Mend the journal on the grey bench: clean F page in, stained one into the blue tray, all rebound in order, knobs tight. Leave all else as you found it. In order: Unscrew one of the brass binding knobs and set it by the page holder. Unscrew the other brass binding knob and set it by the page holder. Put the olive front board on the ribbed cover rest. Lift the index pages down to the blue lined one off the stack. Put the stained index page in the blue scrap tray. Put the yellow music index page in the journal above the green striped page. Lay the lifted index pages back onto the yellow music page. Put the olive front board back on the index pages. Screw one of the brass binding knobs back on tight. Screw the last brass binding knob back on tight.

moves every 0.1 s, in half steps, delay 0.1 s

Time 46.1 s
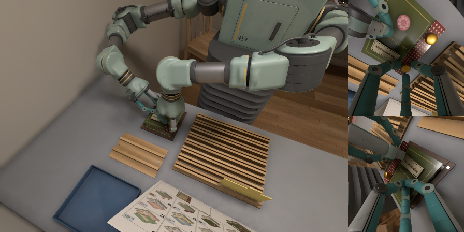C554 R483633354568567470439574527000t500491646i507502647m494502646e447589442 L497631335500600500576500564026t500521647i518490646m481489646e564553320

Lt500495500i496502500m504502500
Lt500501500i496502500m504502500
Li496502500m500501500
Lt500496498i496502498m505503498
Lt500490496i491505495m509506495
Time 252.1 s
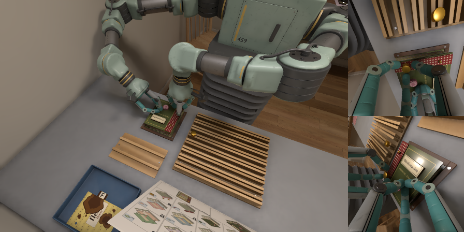C554 R484634354568567469439575527000t500490646i506501645m493501645e444576440 L505631353500600500501500400028t500522647i519489646m481489646e565558318

L503500501500386500500
L503504501500428500500
L502506499t500494500i496502500m504502500
hold
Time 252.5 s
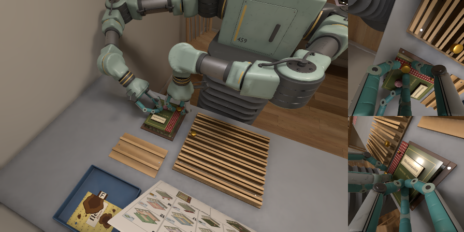C554 R484634354568567469439575527000t500490646i506501645m493501645e444576440 L506632353500600500558500419028t500522647i519489646m481489646e566563318

L503500501t500494499i496502500m504502500
Lt500494499i496502500m504502500
Lt500499500i496503500m504502500
Li498501500m500499500
Lt500496498i495503498m505503498
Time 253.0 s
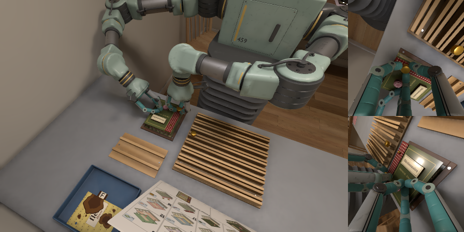C554 R484634354568567469439575527000t500490646i506501645m493501645e444576440 L505632353500600500559500419018t500516647i515491647m485491647e566563318

Lt500491495i491506494m510506494
Lt500488494i487508492m514508492
hold
L503498501500520500500
L503498501500564500500
L503498501500606500500
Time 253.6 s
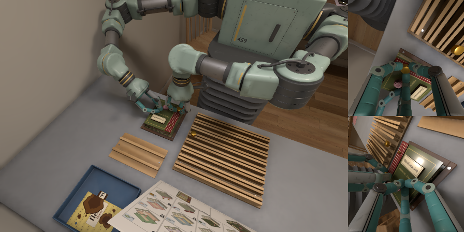C554 R484634354568567469439575527000t500490646i506501645m493501645e444576440 L506632353500600500557500418015t500515646i514492646m486492646e566563318

L500498500501632502500
L498498501501640502500i492508495m517504493
L494500501501642502500i492506495m519505492
L499500503500640500500t500491496i489504495m516506493
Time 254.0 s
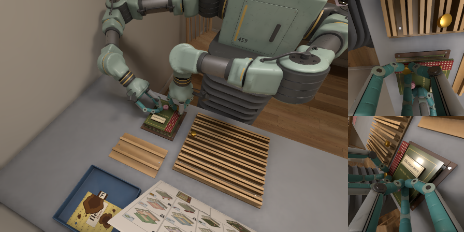C554 R484634354568567469439574527000t500490646i506501645m494501645e444576440 L506632353500600500502500400015t500514646i511494644m481495646e565559318

L502498504500640500500m514507493
L502498504501640502500i487503494
L502500504501640502500i486504493m514507493
L505500504500638500500
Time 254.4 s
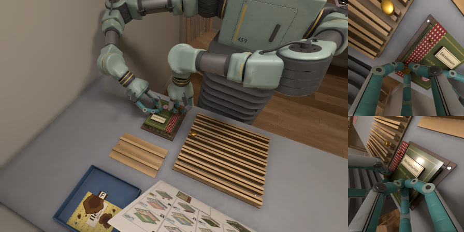C554 R484634354568567469439575527000t500490646i506501645m493501645e444576440 L505632353500600500426500433015t500514646i513494645m483494646e564554320

L505500504500638500500i487503494
L505500504500638500500
L506500503500638500500i487504493
L506500503500640500500
